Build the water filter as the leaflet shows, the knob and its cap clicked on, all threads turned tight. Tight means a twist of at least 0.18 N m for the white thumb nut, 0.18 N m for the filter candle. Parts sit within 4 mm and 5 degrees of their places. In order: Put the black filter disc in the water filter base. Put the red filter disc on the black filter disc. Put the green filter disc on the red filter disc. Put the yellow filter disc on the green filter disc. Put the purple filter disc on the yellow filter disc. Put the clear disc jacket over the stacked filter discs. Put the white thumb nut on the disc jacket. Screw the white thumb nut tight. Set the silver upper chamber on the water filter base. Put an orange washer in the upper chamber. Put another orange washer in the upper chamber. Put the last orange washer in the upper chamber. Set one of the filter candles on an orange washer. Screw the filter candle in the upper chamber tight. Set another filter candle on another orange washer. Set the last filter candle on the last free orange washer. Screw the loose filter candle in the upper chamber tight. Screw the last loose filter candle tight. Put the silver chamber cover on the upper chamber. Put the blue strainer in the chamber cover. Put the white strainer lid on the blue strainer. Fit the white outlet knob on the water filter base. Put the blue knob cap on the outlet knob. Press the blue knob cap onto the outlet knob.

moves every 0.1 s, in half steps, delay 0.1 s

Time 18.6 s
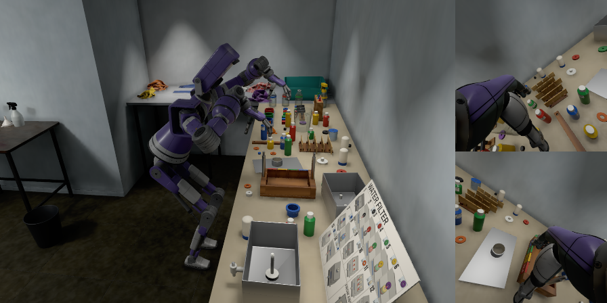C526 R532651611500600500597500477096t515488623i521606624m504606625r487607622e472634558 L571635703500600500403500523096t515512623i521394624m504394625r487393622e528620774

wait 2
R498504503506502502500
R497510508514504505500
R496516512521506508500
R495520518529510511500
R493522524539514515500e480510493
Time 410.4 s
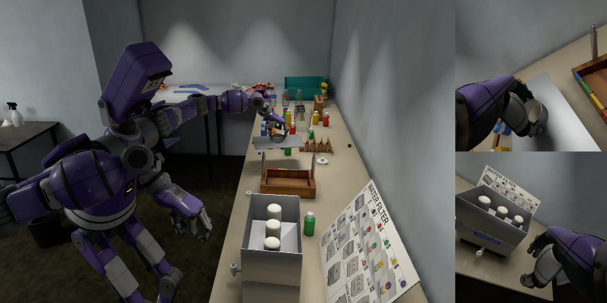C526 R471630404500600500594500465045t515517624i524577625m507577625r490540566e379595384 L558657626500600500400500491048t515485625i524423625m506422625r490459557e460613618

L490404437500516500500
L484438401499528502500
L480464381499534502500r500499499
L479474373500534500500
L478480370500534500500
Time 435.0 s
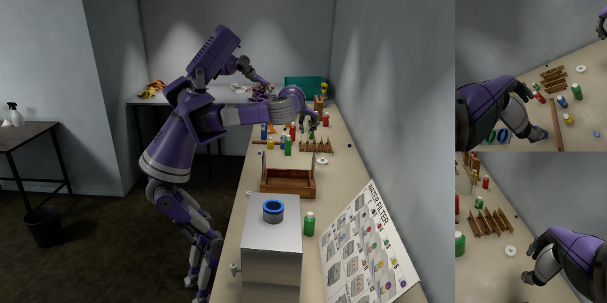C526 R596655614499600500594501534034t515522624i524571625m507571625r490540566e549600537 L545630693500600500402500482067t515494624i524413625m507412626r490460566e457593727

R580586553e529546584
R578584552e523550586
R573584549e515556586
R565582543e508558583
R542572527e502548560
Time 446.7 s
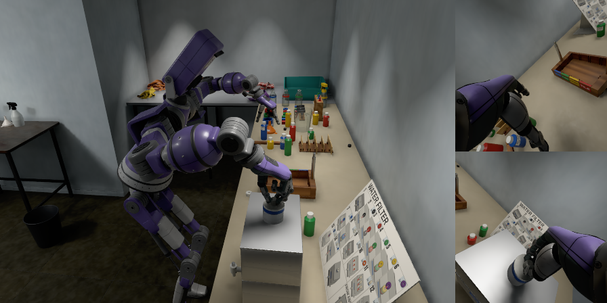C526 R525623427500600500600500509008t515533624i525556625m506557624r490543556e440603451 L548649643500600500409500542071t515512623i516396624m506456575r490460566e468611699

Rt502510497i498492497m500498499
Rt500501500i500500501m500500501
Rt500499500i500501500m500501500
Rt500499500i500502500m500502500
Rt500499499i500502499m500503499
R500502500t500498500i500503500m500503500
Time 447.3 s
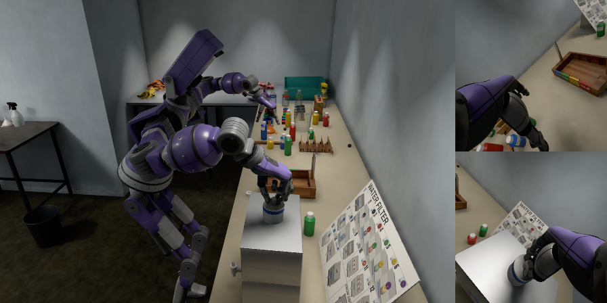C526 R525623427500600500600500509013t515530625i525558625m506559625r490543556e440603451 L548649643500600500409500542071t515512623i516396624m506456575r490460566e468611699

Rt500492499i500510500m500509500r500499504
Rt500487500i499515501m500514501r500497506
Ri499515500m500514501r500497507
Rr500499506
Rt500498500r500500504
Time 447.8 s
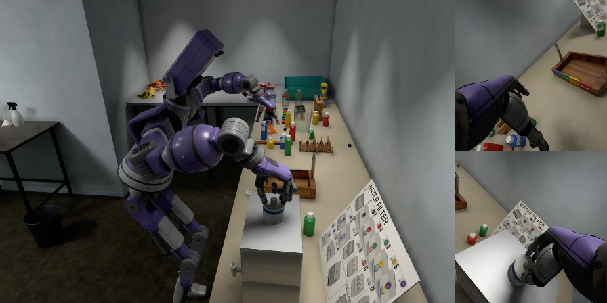C526 R525624427500600500600500509040t515518624i524574625m506574625r490540562e440603451 L548649643500600500409500542071t515512623i516396624m506456575r490460566e468611699

Rr500500503
hold
Rr500500501
R500480500
R500446500e518474505
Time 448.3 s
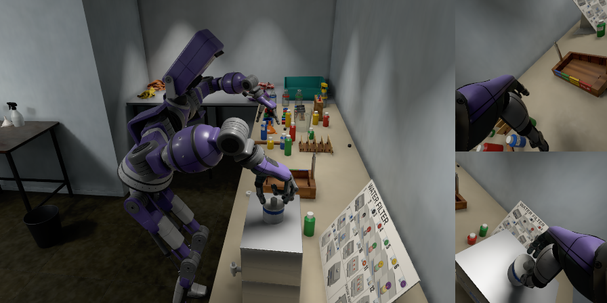C526 R525622427500600500600500509043t515517624i524576625m506576625r490540566e440603451 L548649643500600500409500542071t515512623i516396624m506456575r490460566e468611699

R498438523500494500500e514474505
R496462561498484499500e493492500
R495502591497474498500e468512497
R494538606495470497500
R493562612497468498500
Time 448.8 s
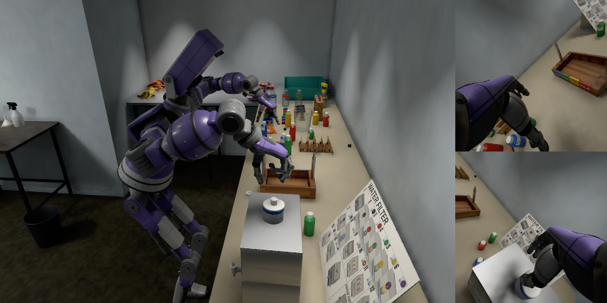C526 R524617444502600497597499525043t515517624i524576625m506576625r490540566e437602451 L548649643500600500409500542071t515512623i516396624m506456575r490460566e468611699

R492570616498466496500
R492568616498466496500
R491566614498468496500
R493568615498468496500
R493570615498468496500
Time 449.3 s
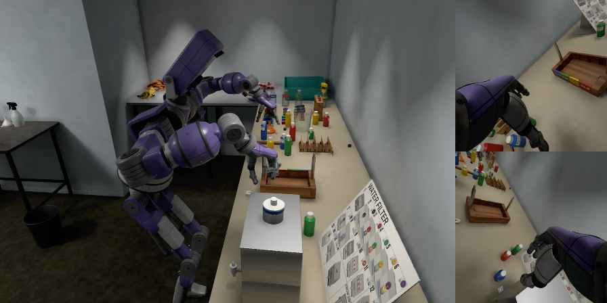C526 R522635475507600495585497553043t515517624i524576625m506576625r490540566e430608450 L548649643500600500409500542071t515512623i516396624m506456575r490460566e468611699

R494568613498468496500
R493568615498466496500
R491568614498466496500
R491568614498468496500e546496500
R493566612498468496500
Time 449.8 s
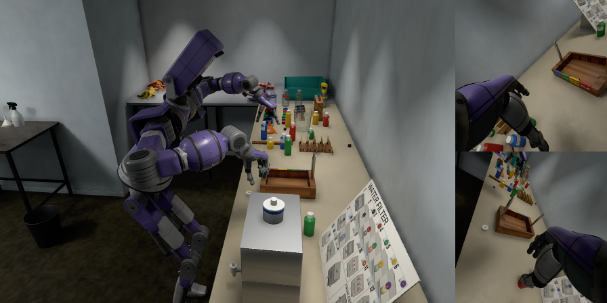C526 R520653505512599494565497576043t515517624i524576625m506576625r490540566e437609450 L548649643500600500409500542071t515512623i516396624m506456575r490460566e468611699

R493566615498468496500
R491566614497468498500
R493568615495466497500
R493568615496468495500e604516533
R493566612498468496500e603516541
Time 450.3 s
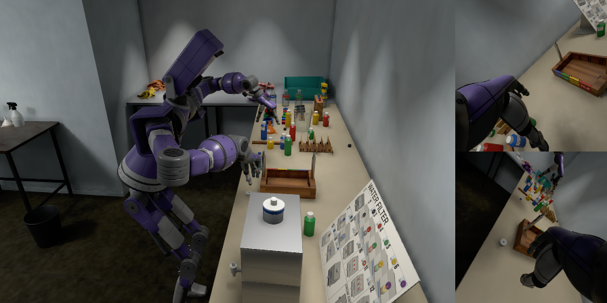C526 R518671536517598494539499592043t515517624i524576625m506576625r490540566e461611456 L548649643500600500409500542071t515512623i516396624m506456575r490460566e468611699

R492564609498468496500
R494564603498470496500
R495566580498476496500
R499564540
R499548512
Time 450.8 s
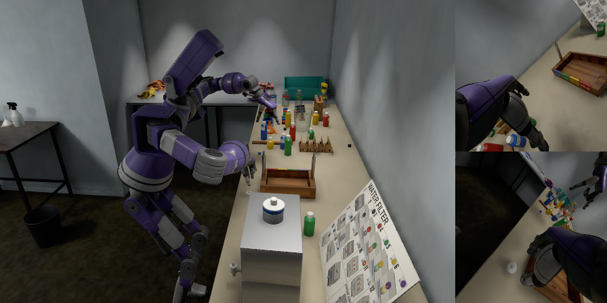C526 R517689559520598496517500599043t515517624i524576625m506576626r490540566e482621469 L548649644500600500409500542071t515512623i516396624m506456575r490460566e468611699

hold
R501504498
hold
hold
hold
R497524498
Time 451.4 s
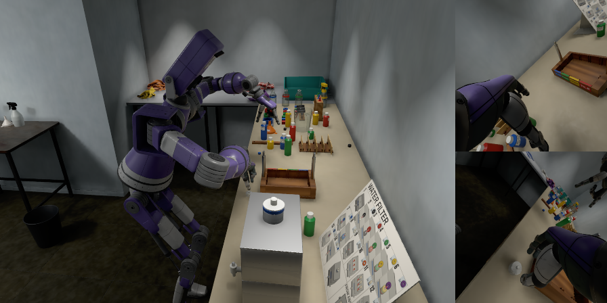C526 R517692559520598497517500598043t515517624i524576625m506576625r490540566e482623469 L548649643500600500409500542071t515512623i516396624m506456575r490460566e468611699

R495546497
R497554498
R500544497
R498528499
R500508500
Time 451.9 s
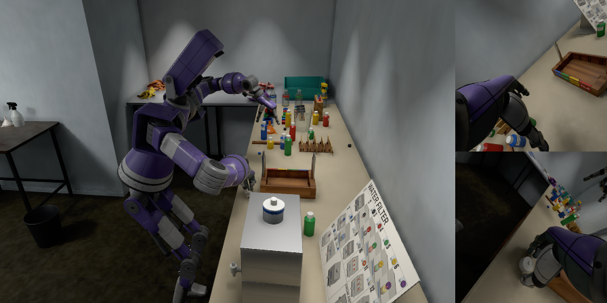C526 R516703558520598497517500598043t515517624i524576625m506576626r490540566e481630470 L548649643500600500409500542071t515512623i516396624m506456575r490460566e468611699

hold
hold
Rt500503500i500498500m500497500 L498510506503500500500t500498501i499503501
Rt500508500i500492500m500491500 L495520511504500498500t500492501i499508501
Rt500512500i500488500m500488500 L492526514504500498500t500489501i500512501
Rt500511500i500489500m501489500 L493530517507500497500t500486501i500511499
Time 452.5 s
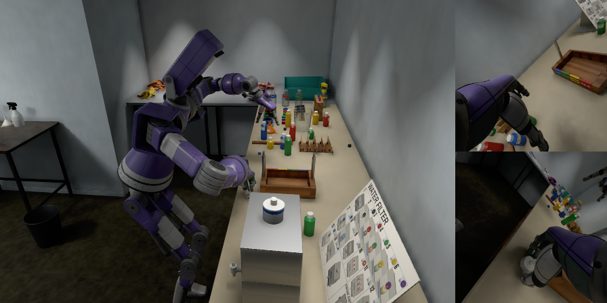C526 R516703559520598497517500598034t515522624i524572625m506570626r490540566e481630470 L548652645501600502409500542064t515509624i515402626m506456575r490460566e466612700

Rt500503500i500495500m500494500 L492534519508500496500i500510492
Ri499500500m500499499 L491538520508500496500t500495499i500511485
Rt501508498i499498499m500497498r500500498 L490542525508500496500t500499498i501511484
Rt502514496i499496498m500495497r500500497 L490544525508500496500t500496493i501510489
Rt502515496i499494498m500494497 L490544525508500496500t501490486i502510495
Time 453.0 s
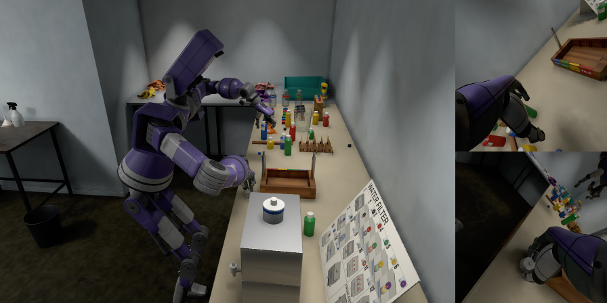C526 R516702559520598497517500598024t515526624i524566625m506565625r490540565e481630470 L545662651504600509409500542042t515496624i516421610m506456575r490460566e460614701

Ri499493498m500492497r500500497 L490546525510500497500t500489483i501509499
Rr500500497 L490544525511500495500t501490487i501505500
R500494500t501513497 L488544524511500495500t501491493i500503500
R500466500r500500497e505470496 L490544525508500496500t501490498
R501432496e501450488 L489546526508500496500t500498499i501505498m500500499
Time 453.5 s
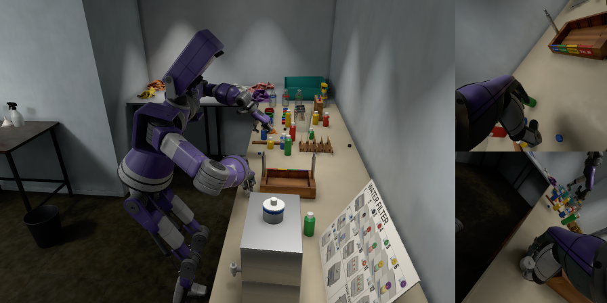C526 R516701559520598497517500598023t515527624i524566625m507564625r490540561e482627470 L543674658508598518409500542021t517480606i517431608m506456575r490460566e455615701

R503412471500504500500m499493498r500501497 L490544525509500494500t500502500i500501500
R505412440499506502500 L488544524511500495500t501498500e487508498
R506432407499510502500 L490542522510500497500
R509458386500512500500r500501498 L492540521508500496500
R511470373500514500500 L493540517507500497500t500496498i501505498m500500499r500500499
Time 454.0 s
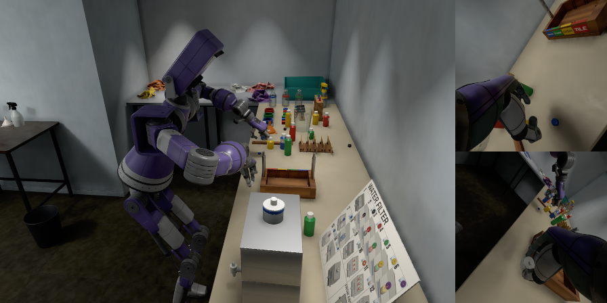C526 R517681543520598495523500597023t515527624i524566625m506564625r490541557e466613458 L540686665512596526409500542016t517475606i517433608m506456574r490460566e453616701

R511472373500514500500 L495536511504500498500t500499500i500499500m500500501r500500501
R511470373499516502500t500514496r499501499 L498532506m500500501r500500501
R509470375499516502500 L499528502r500500501
R510472380500514500500 L500524500
R510474388500512500500 L500518500
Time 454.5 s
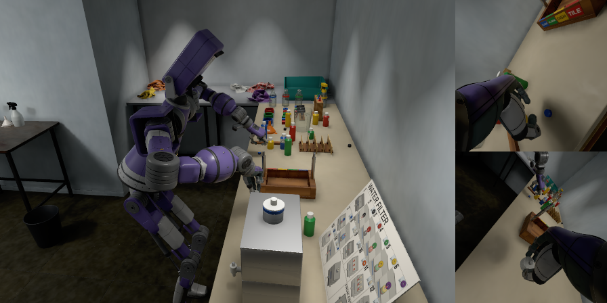C526 R520673509519598493536499593023t515527624i524566625m506564625r489543555e442612451 L539694667513595528409500542015t517474606i517432607m506456574r490460567e455616701

R508478408499510502500 L500510500
R505484433497508500500
R504492463
R501498488
hold
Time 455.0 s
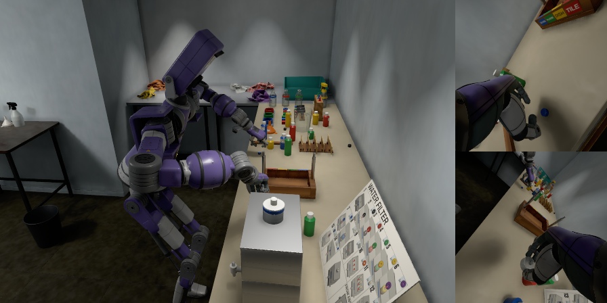C526 R522669491519598491542500591023t515527624i524566625m506564626r489543555e436612450 L539696667513595528409500542015t517474606i517432607m506456574r490460567e456616701

hold
L500524500
L501548498
L501554498
L500546500
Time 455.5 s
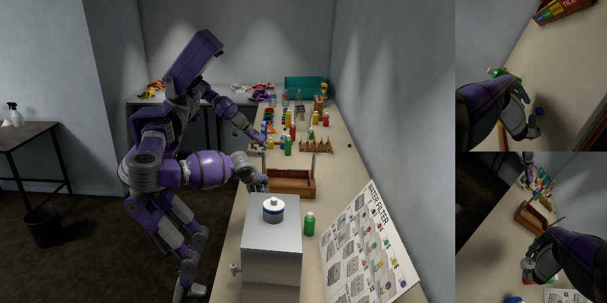C526 R522669491519598491542500591023t515527624i524566625m506564626r489543555e436612450 L539704667513595528409500542015t517474606i517432607m506456575r490460567e461616700

L499528502
hold
hold
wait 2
L500502500i500501500
hold
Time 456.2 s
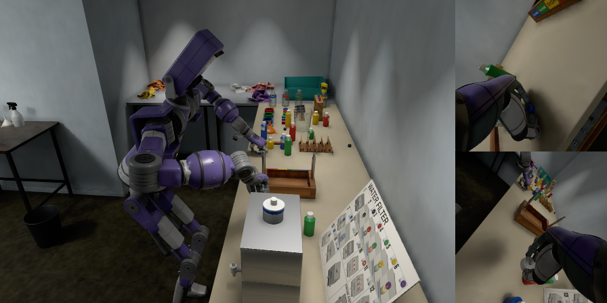C526 R522669491519598491542500591023t515527624i524566625m506564626r489543555e436612450 L539708667513595528409500542015t517474606i517432607m506456575r490460567e463616700

hold
Li500500501
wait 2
Lt500495500i500505500
hold
Li501505500
L500500500i500505500
Lt500499500i500504501
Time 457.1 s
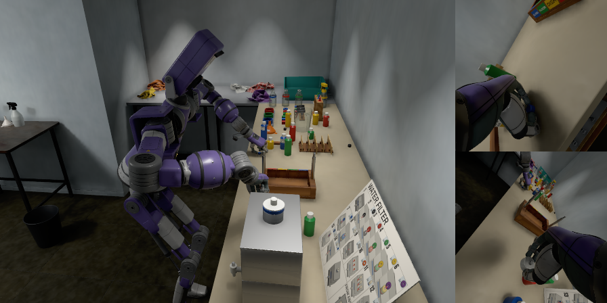C526 R522669491519598491542500591023t515527624i524566625m506564626r489543555e436612450 L539708667513595528409500542008t517469606i518437607m506456574r490460567e463616700

Lt500499500i500504501
L500502500t500501499i500501499r500500499
Lt500498498i500502498m500500497r500500497
Li501503498
L500500500t501496499i501504499m500500497r500500497
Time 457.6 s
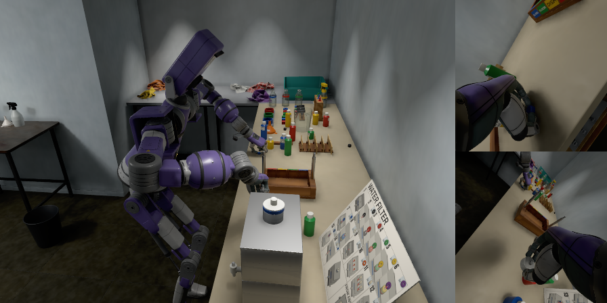C526 R522669491519598491542500591023t515527624i524566625m506564626r489543555e436612450 L539708667513595528409500542006t517469606i518439607m506456573r490460565e463616700

Lm500500497r500500497
Lt500499500i500502500m500500497r500500497
Lm500500497r500500497
Lm500500497r500499498
Lm500500499
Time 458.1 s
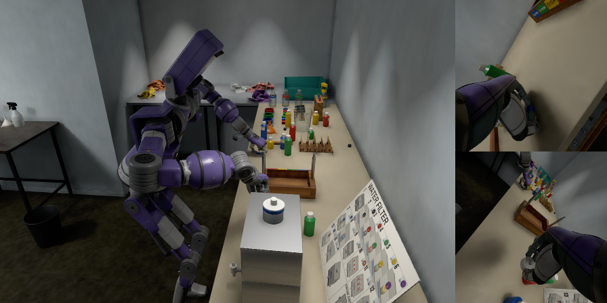C526 R522669491519598491542500591023t515527624i524566625m506564626r489543555e436612450 L539708667513595528409500542005t518468606i518440607m506456569r490460560e463616700

R500480500 L500496500
R500446500 L500488500
R500412500 L500480500
R500386500 L500474500
R498376496 L503460495500498500500
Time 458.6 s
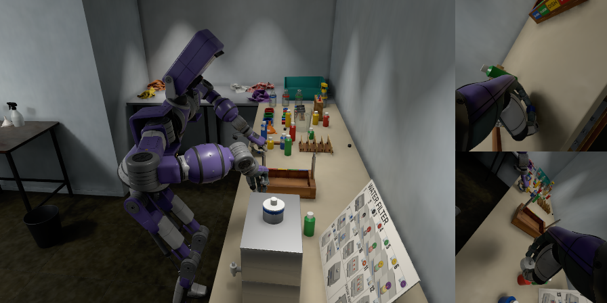C526 R522655491519598491542500591023t515527624i524566625m506564626r489543555e435609450 L539704667513595528409500542005t518468606i518439608m506456568r490459560e460616701

R495372487 L506440487
R483396459502496501500 L512422465500496500500
R464438419502490501500 L523414436500494500500
R452472391500484500500 L530410419500492500500
R447490377500484500500 L532408412500492500500
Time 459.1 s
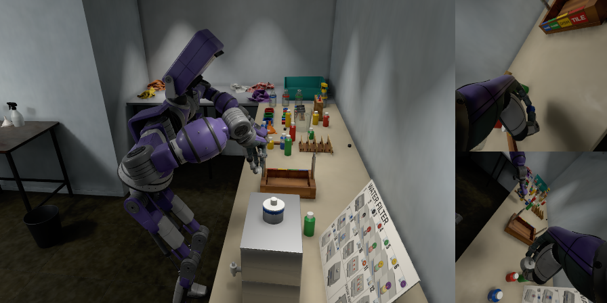C526 R516629479519598493538499593023t515527624i524566625m506564626r489543555e432607450 L543686657512595528408500539005t518468606i518439608m506456568r490459560e464615700

R447500377499484502500 L528420425502494501500
R447502377499484502500 L521436442502494501500
R447506380499484502500 L512462465
R446508382499484502500 L506484485
R453534396497486500500
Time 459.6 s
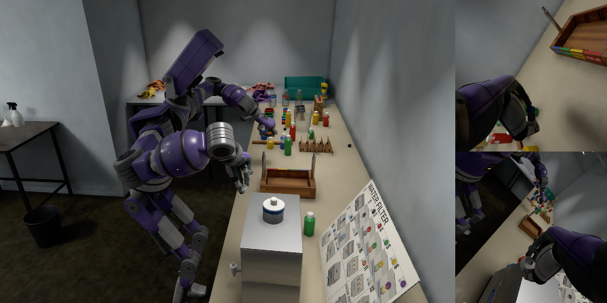C526 R502629446520598497523499597023t515527624i524566625m506564626r489543555e429608450 L549669641510595530406500534005t518468606i518439608m506456568r490459560e477612696

R467574425497492500500
R479610453498496503500
R490628479
R499630494
R500624500498500499500
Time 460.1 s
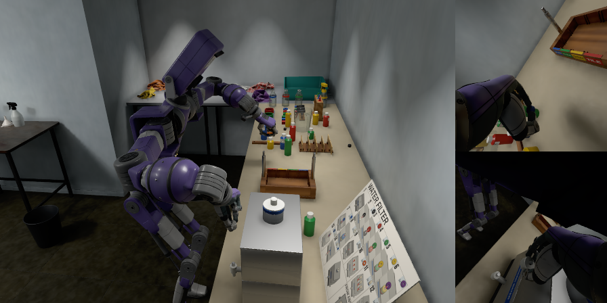C526 R495653432520598497517499598023t515527624i524566625m506564626r489543555e427611450 L549669641510595530406500534005t518468606i518439608m506456568r490459560e477612696

R499608502
R500582500
R500554500
R500522500
R500504500
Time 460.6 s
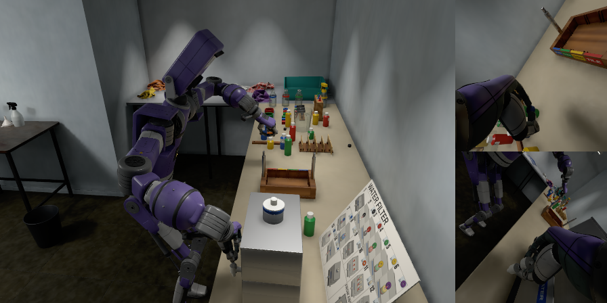C526 R495675432520598497517499599023t515527624i524566625m506564626r489543555e428614450 L549669641510595530406500534005t518468606i518439608m506456568r490459560e477612696

hold
hold
R500502500
R500506500
R500508500
R502510501
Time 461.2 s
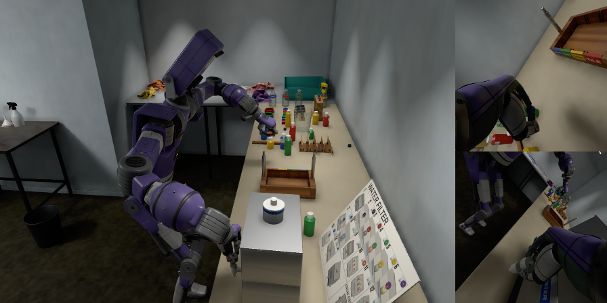C526 R495677432520598497517500598023t515527624i524566625m506564626r489543555e428614450 L549669641510595530406500534005t518468606i518439608m506456568r490459560e477612696

R500510503
R499508502
R498506499
R501506498
R500506500
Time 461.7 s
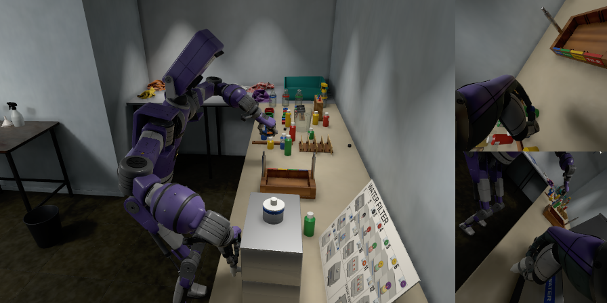C526 R495679432520598497517500598023t515527624i524566625m506564626r489543555e428614450 L549669641510595530406500534005t518468606i518439608m506456568r490459560e477612696

R500508500
R500508500
R500510500
R500510500
R500508500
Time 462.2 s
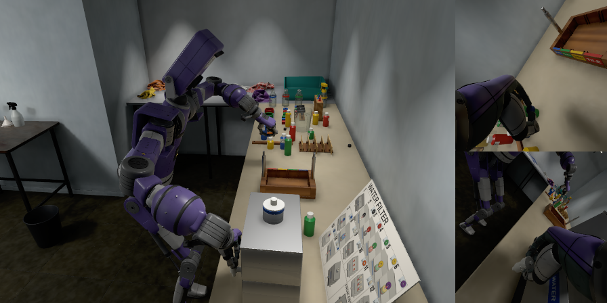C526 R495681432520598497517500598023t515527624i524566625m506564626r489543555e429615450 L549669641510595530406500534005t518468606i518439608m506456568r490459560e477612696

R500504500
R500502500
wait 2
R500506500t501524492i499489497m500487494r501500501
R500510500t503536484i498482494m499481491
R500512500t504539482i498481494m499480490
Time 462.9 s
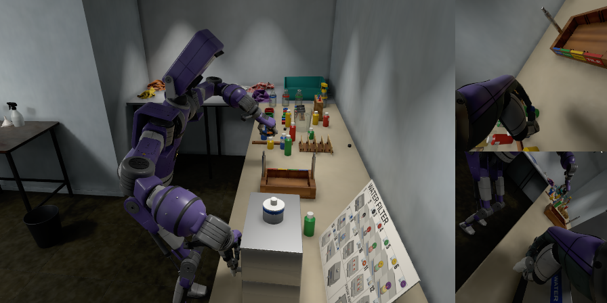C526 R496682432521598497517499598022t514528624i524565625m506564625r490543556e429615450 L549669641510595530406500534005t518468606i518439608m506456568r490459560e477612696

R500514500t505539482
hold
hold
R500516500t507538482
R502518501
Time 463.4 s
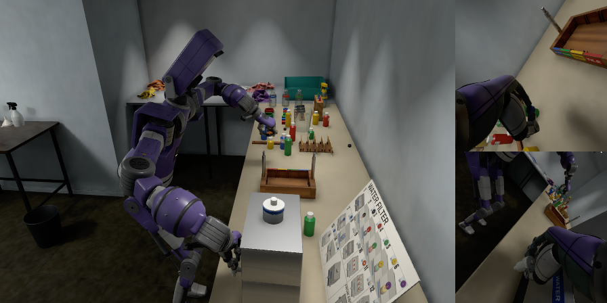C526 R495683432521598497518499598019t512529623i526564625m503563624r490543556e429615450 L549669641510595530406500534005t518468606i518439608m506456568r490459560e477612696

R502520501
R502524501i495481493
hold
hold
hold
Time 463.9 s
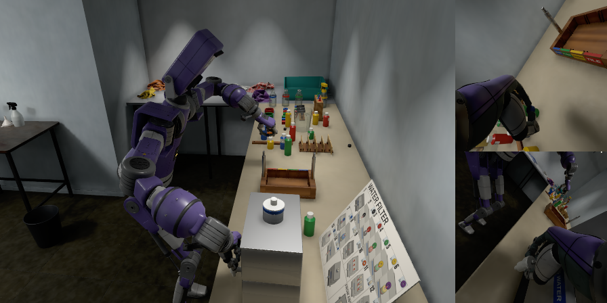C526 R495683432521598497518499598019t512529623i525564625m503562624r490543556e430615450 L548669642510595529406500534005t518468606i518439608m506456568r490459560e477612696

R502512501t504521493i498490497m502490496
R502502501t500501500i501500500m500499500
Rt500499500i500501500m500501500
R500504500t499499500i500502500m499501500
Rt500499500i499502500m500502500
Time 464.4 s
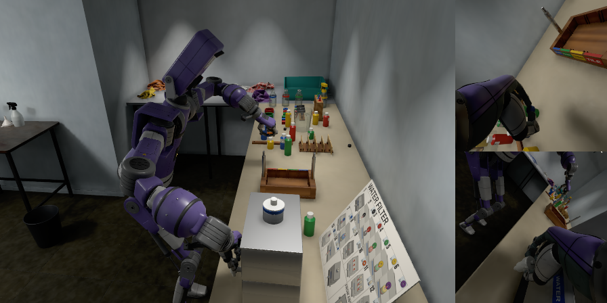C526 R495683432521598497517499598023t512526624i525565625m503564624r490543556e429615450 L549669641510595530406500534005t518468606i518439608m506456568r490459560e477612696

R501500498t500499500i500503500m500503500
R501486498t501494500i499507500m501508500r500499504
R500470500t502494500m502507500r500499505
R499464502t503496501i499504501m503505501r500499505
R499468502r500499505
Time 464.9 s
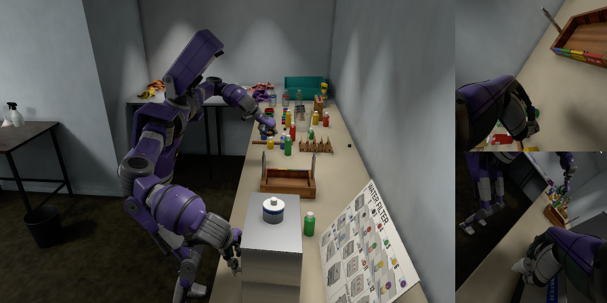C526 R495678432520598497517500598037t513520624i524573625m504572625r490542561e428614450 L549669641510595530406500534005t518468606i518439608m506456568r490459560e477612696

R502480501t501501500r500499505
Rt501501500m501500500r500499504
R500500500
hold
Rt500503500i500496500m500497500
Rt500505500i500493500m500495500
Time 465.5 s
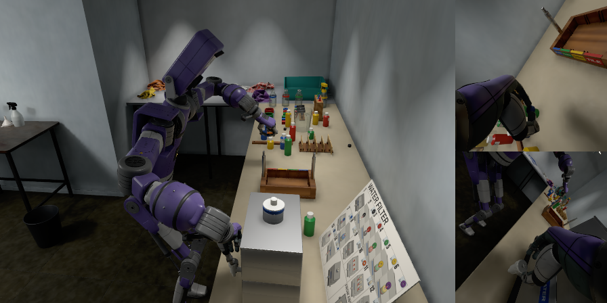C526 R495676432520598497517500598035t515522624i524572626m506572625r490540566e428614450 L549669641510595530406500534005t518468606i518439608m506456568r490459560e477612696

Rt500505500
Rt500505500i500493500m500495500
Rt500504500i500493500m500495500
Rt500504500i500493500m500495500
Rt500504500i500493499m500495500
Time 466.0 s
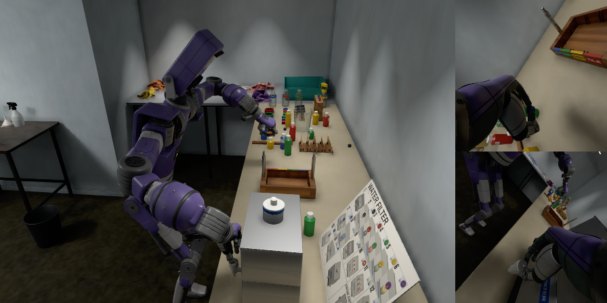C526 R495676432520598497517500598019t515529624i524561626m506564625r490540566e428614450 L549669641510595530406500534005t518468606i518439608m506456568r490459560e477612696

Rt500504500i500493499m500495500
Rt500505500i500494500m500495500
Rt500505500i500495500m500495500
Rt500505500i499495500m500495500
Rt500505500m500495500
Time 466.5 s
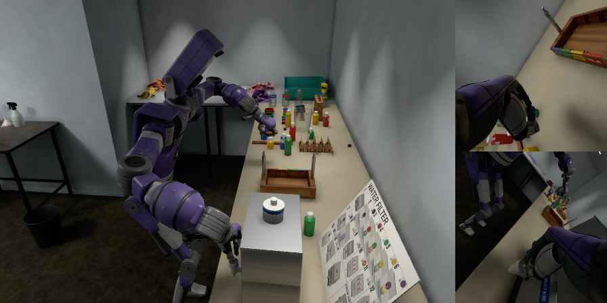C526 R495676432520598497517500598004t515535625i524552626m506556625r490540566e428614450 L549669641510595530406500534005t518468606i518439608m506456568r490459560e477612696

Rt500505500m500495500
Rt500505500i500499500m500496500
Rm500499500
R500506500t501513495i499494497m500494497r500500499
R500510500t503528486i496486493m499487492r500500497
